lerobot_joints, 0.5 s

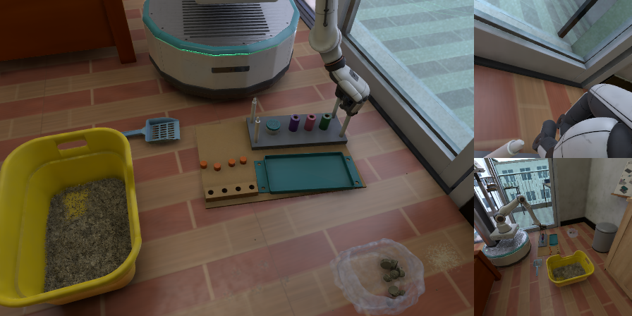R joints -35 59 106 -17 -27 5, 514 379 110, 10 -6 -99, 51 86 -1, 0, tips 50 92 145, 29 59 90, 7 57 91, -14 53 84, -32 54 78. Torso joints 24. Base. Camera 1289 -137 895, -61 11 -78, 14 99 4
{"j1.pos": -35.4, "j2.pos": 59.4, "j3.pos": 106.1, "j4.pos": -16.5, "j5.pos": -27.3, "j6.pos": 5.4, "grip.pos": 0, "thumb_x.pos": 49.6, "thumb_y.pos": 92.0, "thumb_z.pos": 145.1, "index_x.pos": 29.1, "index_y.pos": 59.4, "index_z.pos": 90.2, "middle_x.pos": 7.5, "middle_y.pos": 57.5, "middle_z.pos": 91.0, "ring_x.pos": -14.1, "ring_y.pos": 53.2, "ring_z.pos": 83.5, "little_x.pos": -31.5, "little_y.pos": 53.6, "little_z.pos": 77.6, "t1.pos": 23.8, "forward.pos": 0.0, "left.pos": 0.0, "turn_left.pos": 0.0}

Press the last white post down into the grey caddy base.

{"j1.pos": -35.6, "j2.pos": 64.0, "j3.pos": 104.0, "j4.pos": -13.0, "j5.pos": -30.2, "j6.pos": 3.1, "grip.pos": 0, "thumb_x.pos": 49.1, "thumb_y.pos": 92.4, "thumb_z.pos": 144.8, "index_x.pos": 29.1, "index_y.pos": 59.3, "index_z.pos": 90.1, "middle_x.pos": 7.5, "middle_y.pos": 57.5, "middle_z.pos": 91.1, "ring_x.pos": -14.2, "ring_y.pos": 53.2, "ring_z.pos": 83.4, "little_x.pos": -31.3, "little_y.pos": 53.7, "little_z.pos": 77.6, "t1.pos": 23.1, "forward.pos": 0.1, "left.pos": 0.0, "turn_left.pos": 0.0}
